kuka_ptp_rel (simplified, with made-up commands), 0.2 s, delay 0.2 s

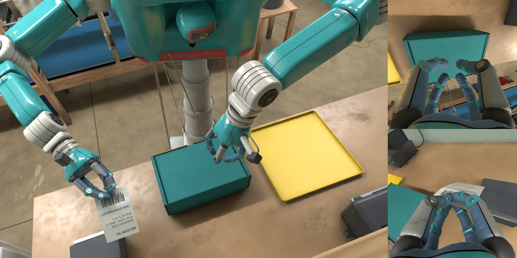R joints 48 62 -55 96 -85 19 -53, 587 -204 179, 60 68 -41, 15 -61 -78, 0, tips 0 -5 123, 7 0 123, 0 6 123, -7 0 123. L joints 99 41 -95 88 -71 56 34, 509 60 200, 10 -30 -95, 88 -42 22, 21, tips 0 17 123, 17 0 123, 0 -17 123, -17 0 123. Torso joints 545. Base. Camera 838 28 753, -59 -4 -80, 2 100 -7

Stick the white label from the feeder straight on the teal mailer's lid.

R: PTP_REL {A1 -4.53, A2 -6.00, A3 5.97, A4 6.30, A5 -15.91, A6 8.84, A7 11.78}
R: GRIP(0.6)
R: SET_ring({ring_x 0.0, ring_y 0.0, ring_z 1.0})
L: PTP_REL {A1 0.03, A2 0.12, A3 0.08, A4 -0.04, A5 0.13, A6 0.11, A7 -0.15}
L: GRIP(21.6)
SET_torso({t1 -1.2})
